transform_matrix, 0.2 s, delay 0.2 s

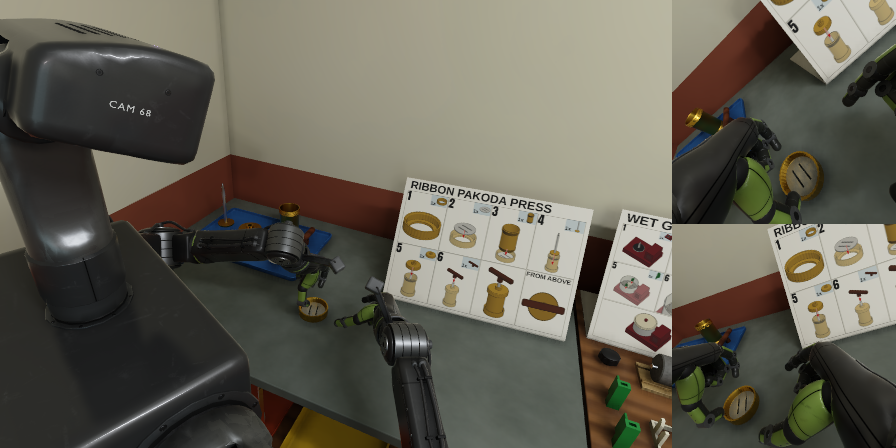R 484 101 73, -13 81 -57, 99 16 0, 54, tips 15 0 125, 15 94 125, 6 44 74, -10 40 66, -21 39 59. L 465 211 51, 0 0 -100, -91 -40 0, 37, tips 15 -11 114, 15 -83 114, 6 -43 74, -10 -40 66, -21 -39 59. Base. Camera -16 -346 669, 60 62 -50, 74 -67 5
right matrix: -0.095 0.986 -0.134 0.484 0.565 0.164 0.808 0.101 0.819 0.001 -0.573 0.073; gripper: 0.054; thumb: 0.015 0.000 0.125; index: 0.015 0.094 0.125; middle: 0.006 0.044 0.074; ring: -0.010 0.040 0.066; little: -0.021 0.039 0.059
left matrix: 0.405 -0.914 -0.003 0.465 -0.914 -0.405 -0.001 0.211 0.000 0.003 -1.000 0.051; gripper: 0.037; thumb: 0.015 -0.011 0.114; index: 0.015 -0.083 0.114; middle: 0.006 -0.043 0.074; ring: -0.010 -0.040 0.066; little: -0.021 -0.039 0.059
base: 0.000 0.000 0.000

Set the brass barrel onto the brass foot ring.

right index: 0.015 0.095 0.125; ring: -0.010 0.040 0.065
left matrix: 0.405 -0.914 -0.003 0.465 -0.914 -0.405 -0.001 0.211 -0.001 0.003 -1.000 0.050; gripper: 0.043; thumb: 0.016 -0.006 0.119; index: 0.017 -0.090 0.120; middle: 0.005 -0.044 0.085
